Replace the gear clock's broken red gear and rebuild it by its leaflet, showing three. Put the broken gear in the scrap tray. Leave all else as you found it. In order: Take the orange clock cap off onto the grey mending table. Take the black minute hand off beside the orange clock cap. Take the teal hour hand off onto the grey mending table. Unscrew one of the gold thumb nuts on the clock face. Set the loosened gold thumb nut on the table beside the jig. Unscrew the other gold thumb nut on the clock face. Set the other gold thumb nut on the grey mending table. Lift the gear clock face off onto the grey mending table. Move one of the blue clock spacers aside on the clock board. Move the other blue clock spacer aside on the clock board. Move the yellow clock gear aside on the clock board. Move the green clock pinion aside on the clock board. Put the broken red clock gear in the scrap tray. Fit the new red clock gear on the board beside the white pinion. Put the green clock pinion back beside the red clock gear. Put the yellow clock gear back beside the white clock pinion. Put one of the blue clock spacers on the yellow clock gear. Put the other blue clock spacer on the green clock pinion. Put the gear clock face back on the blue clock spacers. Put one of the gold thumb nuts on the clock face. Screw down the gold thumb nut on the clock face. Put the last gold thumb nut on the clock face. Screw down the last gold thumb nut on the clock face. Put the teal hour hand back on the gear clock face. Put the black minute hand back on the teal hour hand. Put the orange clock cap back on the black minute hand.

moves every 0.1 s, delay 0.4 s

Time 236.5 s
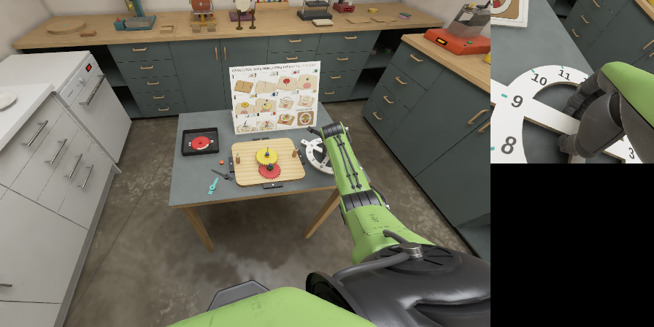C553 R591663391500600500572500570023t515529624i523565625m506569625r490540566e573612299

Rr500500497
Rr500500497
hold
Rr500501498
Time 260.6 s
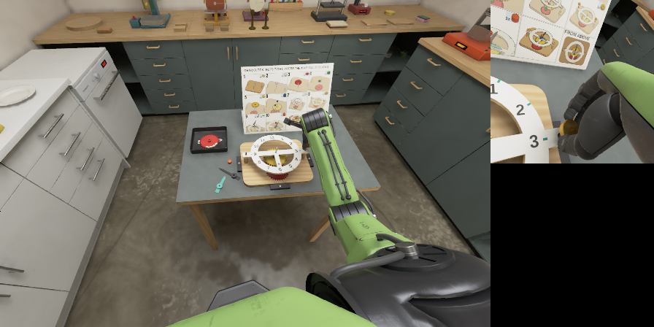C553 R562641384500600501554499584020t515528624i521563625m504563626r488557621e567618295

Rt500511497i500496499
R500502500t500512497
Rt500514496i500495498m500493497
hold
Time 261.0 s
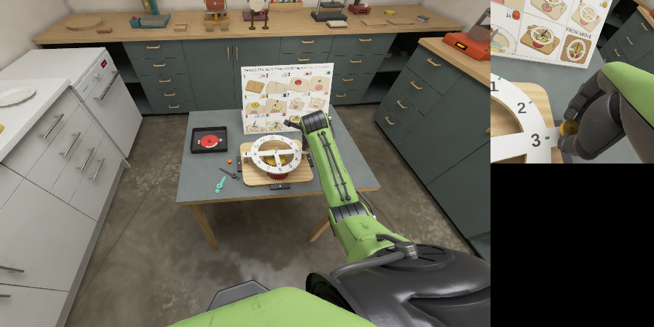C553 R562643385500600501554499584020t515528624i521563625m504563626r488557621e567618295

R500499500i499495499
R500497500
R500494500500501500500t500511497i500496499
R500493500t500509498i500496499m501494498
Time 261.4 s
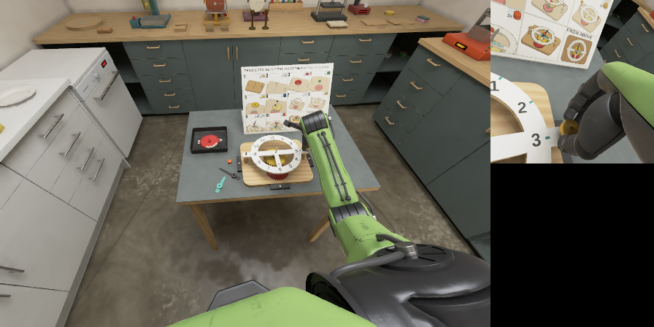C553 R562643385500600501553499585020t515528624i521563625m504563625r488557621e567618295

hold
R500498500
hold
hold
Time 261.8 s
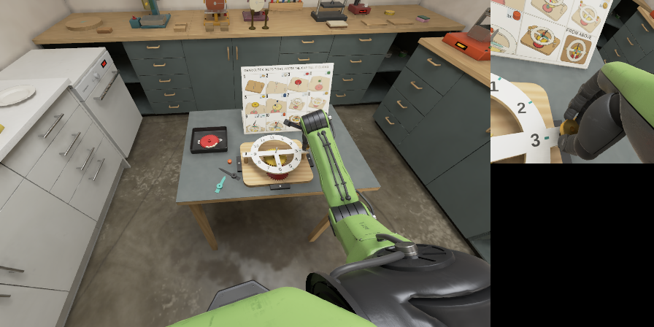C553 R562642384500600500554500584020t515529624i521563625m503563625r488557621e567618295

R499503500
R499505501500499500500
R499507501
R499506501500499500500
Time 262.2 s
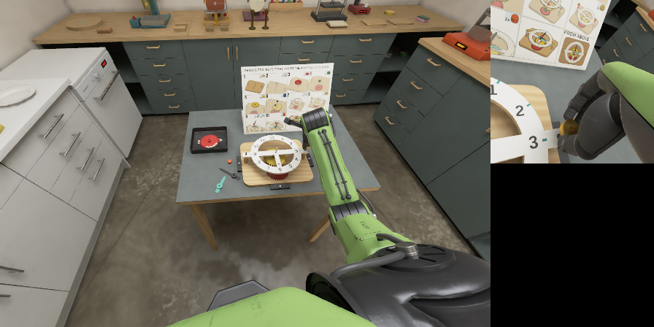C553 R562641384500600501554499584020t515528624i521563625m504563625r488557621e567618295

hold
hold
Rt500512497m501493498
Rt501513496i499495498m501493497
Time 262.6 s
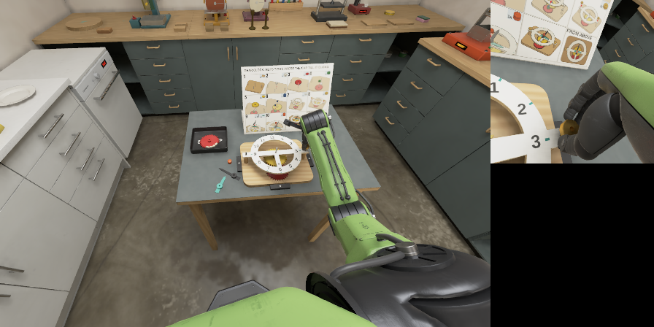C553 R562643385500600501553499585020t515528624i521563625m504563625r488557621e566618295

Rt501514496i499494498
R500499499
R500496499
R500494500500501500500t500511497i500496499
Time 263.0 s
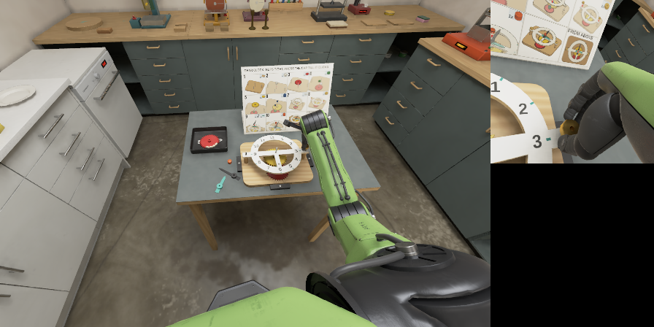C553 R562643385500600501553499585020t515528624i521563625m504563625r488557621e566618295

R500493501t500509498i500497500m500494498
R499495500
Ri500496499
hold
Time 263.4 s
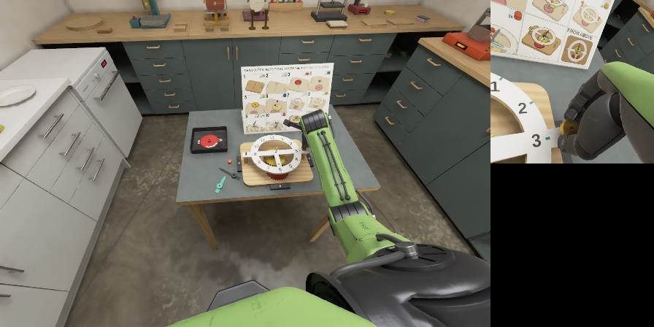C553 R562643385500600500553500585020t515529624i520563625m504563625r488557621e566618295

R500500500
hold
R501502498
R501504497
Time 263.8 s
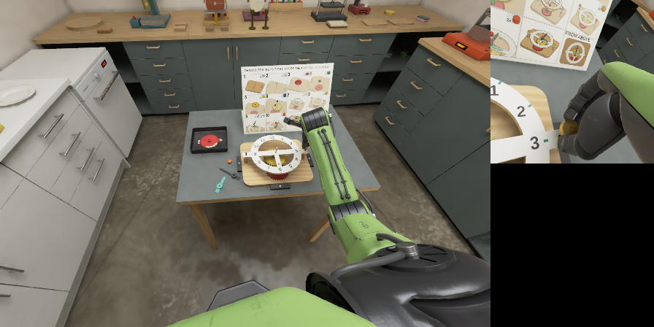C553 R562641385500600501554499584020t515528624i521563625m504563625r488557621e566617295

R501506497
R500506499
R500505500
hold
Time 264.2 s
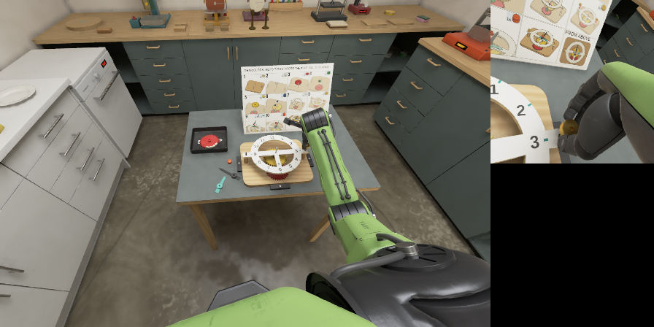C553 R562642384500600500554499584020t515528624i521563625m504563625r488557621e567618295

Rt500511497m500493498
Rt500513497i500495499
Rt500514496m501493497
R500499500
